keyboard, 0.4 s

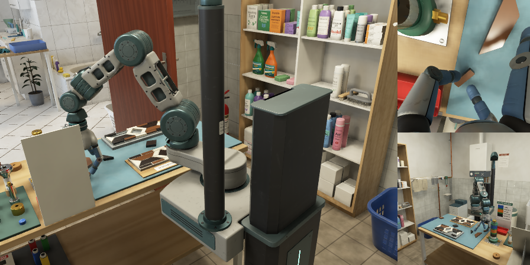R -430 616 1043, 0 100 -7, 100 0 8, 23, tips 0 -21 157, 124 0 138, 0 21 157, -124 0 138. Base. Camera 1510, -1 42 91, 100 3 0

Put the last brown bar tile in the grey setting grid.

> f15 s1 x8 thumb 0 4 0 index 0 0 -1 middle 0 -5 0 ring 0 0 -1
